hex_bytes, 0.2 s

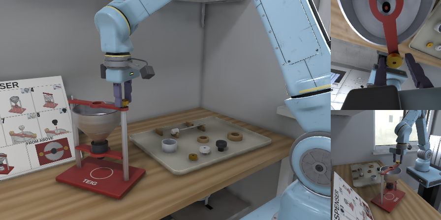R -115 188 667, -1 100 -1, 38 1 93, 37. Base. Camera 441, 0 30 95, 100 -1 0

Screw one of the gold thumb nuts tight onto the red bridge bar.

7B08048027ED7FF2F27C9800800800
